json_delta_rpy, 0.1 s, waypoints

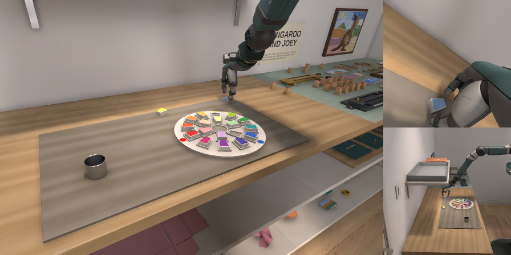R 725 -159 40, 4 2 -100, 96 -29 3, 24, tips 15 20 124, 15 74 125, 6 43 74. Base. Camera 134 352 318, 74 -46 -48, -51 -86 4

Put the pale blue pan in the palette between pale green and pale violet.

{"arm": {"position": {"x": -1.9, "y": 0.3, "z": 0.1}, "rotation": {"roll": 8.0, "pitch": -2.7, "yaw": -11.0}, "grip": 0.26, "thumb": {"thumb_x": 0.1, "thumb_y": 0.1, "thumb_z": 0.1}, "index": {"index_x": -0.1, "index_y": 0.2, "index_z": -0.2}, "middle": {"middle_x": -0.1, "middle_y": 0.1, "middle_z": 0.3}}, "base": {"forward": -0.2, "left": 0.0, "turn_left": 0.0}}
